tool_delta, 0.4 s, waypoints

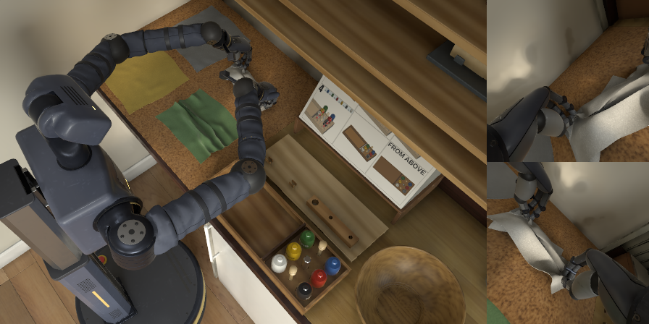R 61 1310 985, 0 100 0, 64 0 77, 0, tips 18 46 121, 23 61 125, 8 58 125, -10 43 56, -22 41 51. L -7 1312 1167, 0 100 0, -86 0 -50, 0, tips 16 -45 122, 26 -54 125, 2 -50 123, -10 -43 56, -22 -42 51. Base. Camera 1332, 0 87 50, 100 0 0

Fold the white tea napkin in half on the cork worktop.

R492498500500500500500t502523488i497483494m498487493r500500500l501500501 L508500501500500500501t499510502i497496500m504492502r500502506l501503506 B500500500
